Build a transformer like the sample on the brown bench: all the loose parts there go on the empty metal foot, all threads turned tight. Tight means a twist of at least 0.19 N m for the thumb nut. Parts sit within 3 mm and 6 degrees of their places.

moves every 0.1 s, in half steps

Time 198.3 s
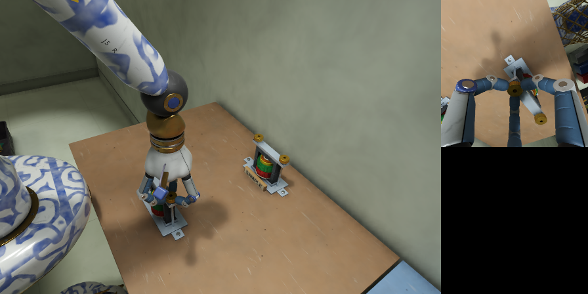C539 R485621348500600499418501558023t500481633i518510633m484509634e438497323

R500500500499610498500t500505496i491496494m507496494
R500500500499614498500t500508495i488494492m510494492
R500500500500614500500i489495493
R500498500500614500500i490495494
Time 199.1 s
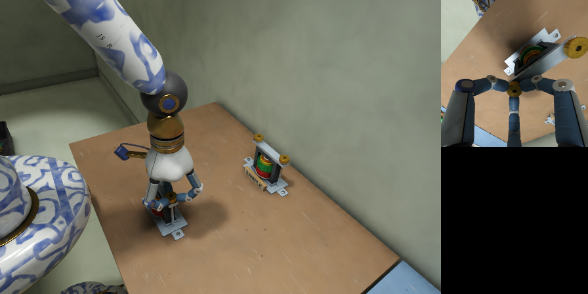C539 R485621347501600499566500575020t500481632i516509632m485508632e436496331

R498498501499612498500
R500498500499612498500
R500498500499614498500
R501498502501614497500
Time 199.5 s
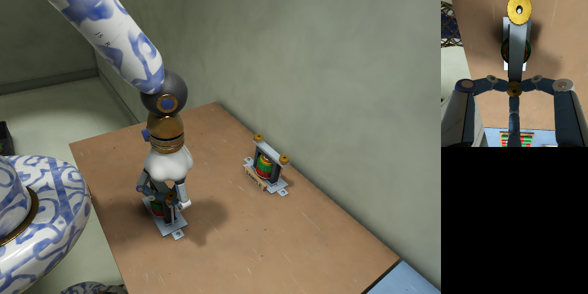C539 R485621347500600499600500502020t500482632i516509632m485508632e435496334

R501498502501614497500
R501498502499614498500
R501500502499614498500
R501498502499614498500i492494495e499500509
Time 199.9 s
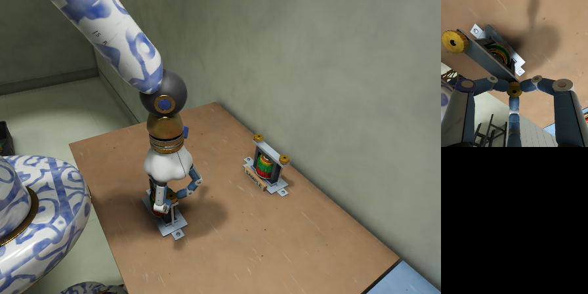C539 R484621347501600499568499427020t500482632i516509632m484508632e434496337

R500498500499614498500
R500498500499612498500
R501498502499612498500
R503500501499614498500
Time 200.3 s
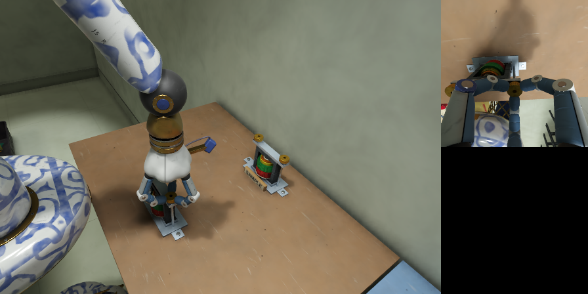C539 R484621348500600499492499400020t500482632i516509632m485509632e433496340

R502498499499614498500
R502498499499606498500
R502498499499568498500
hold
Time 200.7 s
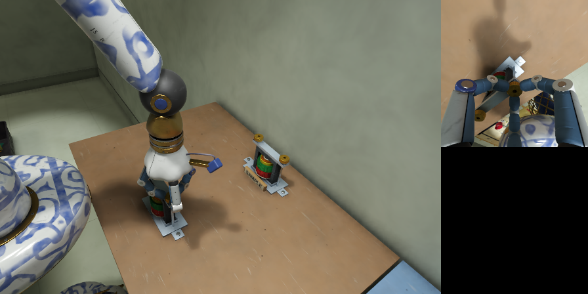C539 R484621348501600499436500424020t500482632i516509632m485509632e433496343

hold
hold
Rt500503498i495497497m505497497
R504498499500492500500t500501500i499500500m501500500
R504498499500474500500t500499500i501500500m499500500
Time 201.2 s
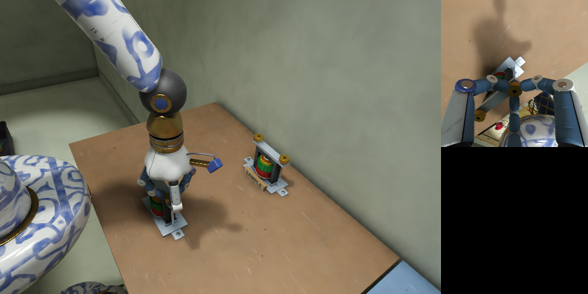C539 R484621348501600499438500421022t500481632i516510633m483509633e433496343

R502498499501452502500t500498500i502500500m499501500
R501500497501422502500t500497499i502500499m499501499
R500500500501398502500t500497500i503501500m499502499
R500500500501388502500m499502499
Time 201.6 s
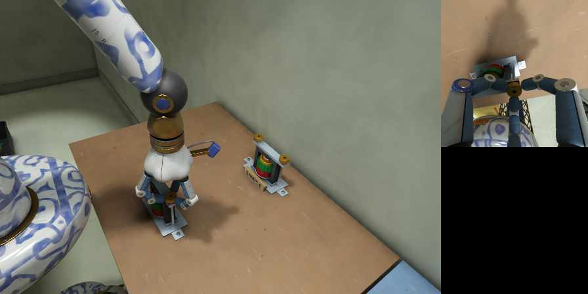C539 R485621348501600499494499400027t500478632i519510632m481511632e433496341

R500500500501386502500
R500500500501388502500t500499500i501501500m499501500
R500500500501388502500
R500500500501386502500i500501500
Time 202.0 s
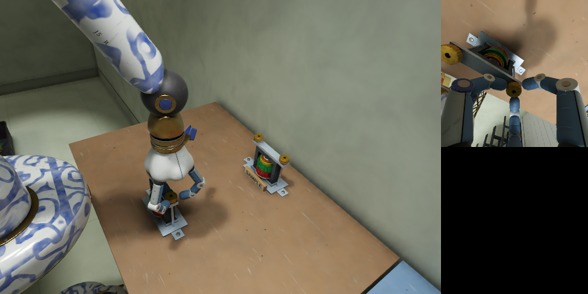C539 R485621348500600499570499429030t500477632i520511632m480512632e434496338

R500500500501386502500m499500500
R500498500500386500500
R500498500500386500500
R500500500501388502500
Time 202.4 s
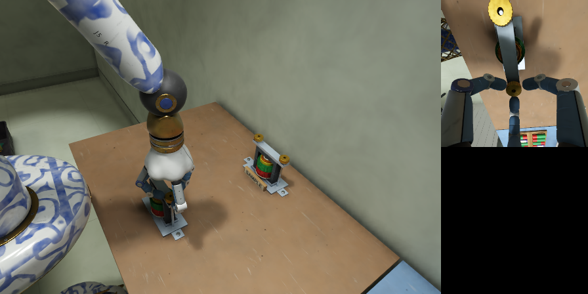C539 R485621348501600499600499494030t500477632i520511632m480512632e435496335

R500500500499388503500
R500500500499386503500
R498500501501386502500
R500500500501386502500
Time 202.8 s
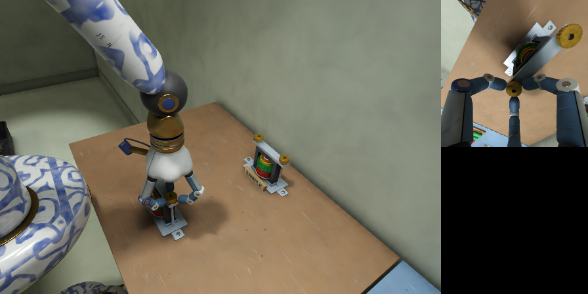C539 R485621348501600499564500577031t500477632i520511632m480512632e436496331

R500500500501386502500
R500500500501388502500
R500500500501388502500
R500498500500386500500
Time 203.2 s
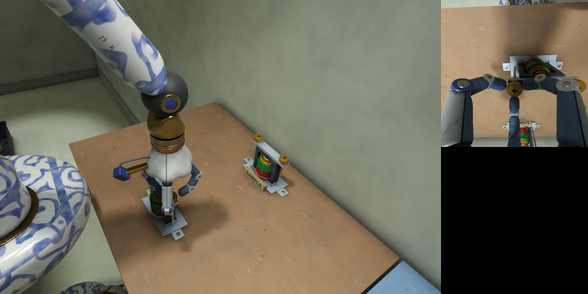C539 R485621348500600499486501599031t500477632i520511632m480512632e437496328

R500498500500386500500
R500500500501386502500e507504475
R500500500501386502500
R499500498500388500500
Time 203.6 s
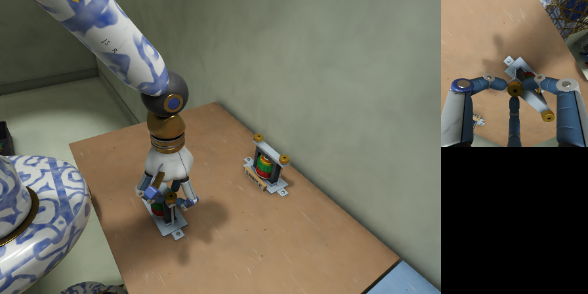C539 R485621348500600499423501563031t500477632i520511632m480512632e438497323

R500500500500394500500
R500500500500432500500
hold
hold
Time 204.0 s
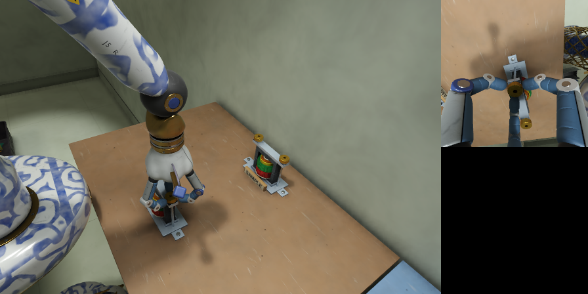C539 R485621347501600499402501518031t500477632i520511632m480512632e439497321

hold
hold
R500500500500502500500t500503500i498499500m502499500
R498500501500506500500t500505500i496498500m504498500
R498500501500524500500
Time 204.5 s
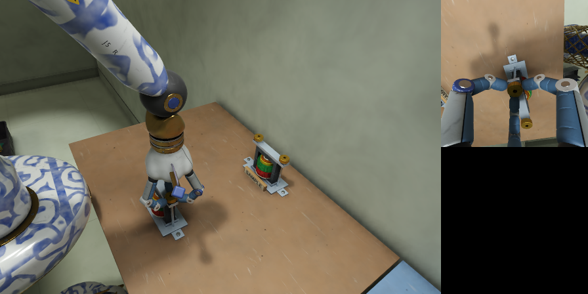C539 R485621348501600499402501520027t500479632i519511632m481511632e438497321

R500500500500546500500t500503500i496498500m504498500
R500500500500576500500t500498500i500501500m504498500
R500500500500600500500t500500499i498499498m501499499
R500500500499612498500t500503498i493496496m505497497
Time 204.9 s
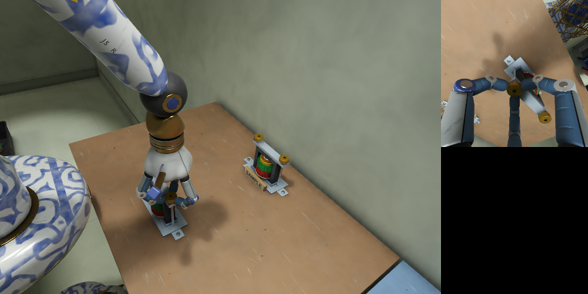C539 R484621348500600499425501566024t500479632i518510633m484510633e438497324

R499500498499614498500t500508496i490494494m508495494
R499500498500614500500i489494494m509494494
R500498500500614500500
R500498500499614498500
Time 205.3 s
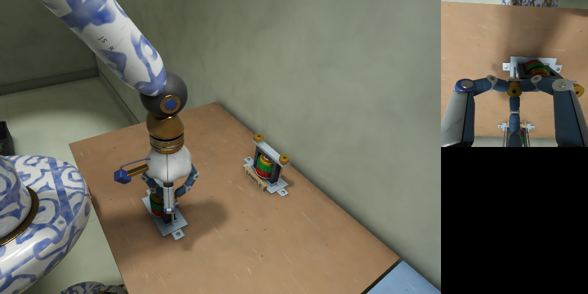C539 R484621348500600499499501600020t500482632i516509632m485509632e437496328

R500498500499612498500i491495494
R500500500499612498500
R500500500499614498500
R500498500499614498500
